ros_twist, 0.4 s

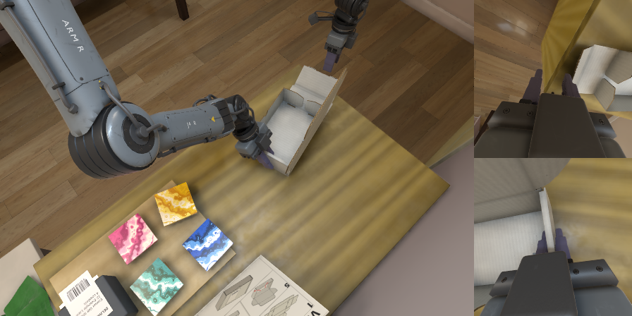R 400 -117 24, 58 0 -81, -1 -100 0, 13. L 402 267 66, 5 -14 -99, -1 -99 14, 41. Base. Camera 525 -438 814, -25 33 -91, 84 53 -4

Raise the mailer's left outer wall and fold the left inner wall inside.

right_twist: {linear: {x: 0.000, y: 0.000, z: 0.000}, angular: {x: 0.00, y: 0.00, z: 0.00}}
right_gripper: {position: 0.004}
left_twist: {linear: {x: 0.001, y: -0.052, z: -0.037}, angular: {x: -0.21, y: 0.06, z: -0.04}}
left_gripper: {position: 0.041}
cmd_vel: {linear: {x: 0.000, y: 0.000}, angular: {z: 0.000}}
